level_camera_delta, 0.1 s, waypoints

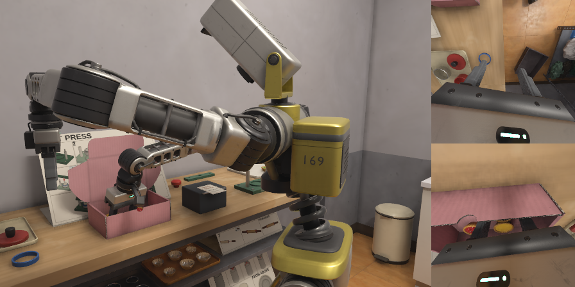R -287 410 955, -26 94 22, -65 0 -76, 55. L -370 214 728, 0 100 0, 41 0 -91, 68. Base. Camera 434, 0 18 98, 100 0 0

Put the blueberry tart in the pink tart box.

R500500500500500500513 B500500500
